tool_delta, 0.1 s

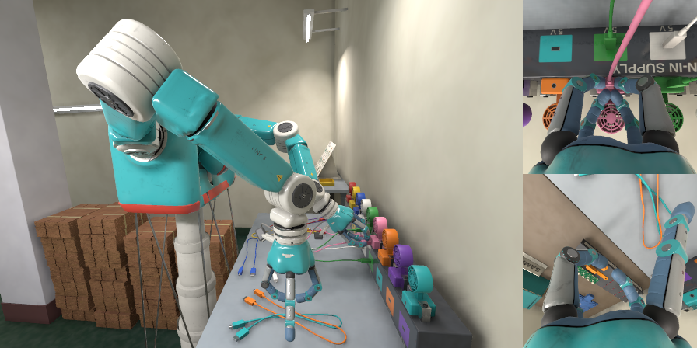R 41 334 446, -1 100 1, 99 1 -13, 13, tips 0 -13 111, 90 0 114, 0 13 111, -92 0 112. L 293 357 741, 75 65 -13, -32 53 78, 8, tips 0 15 121, 15 0 122, 0 -6 118, -8 0 118. Base. Camera 465, -1 19 98, 100 5 0

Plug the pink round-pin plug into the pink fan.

R500499500500500500500t500501500i504500497m500500500r497500497 L502499481500500500499t500500499i500500499m500500499r501500499 B500500500
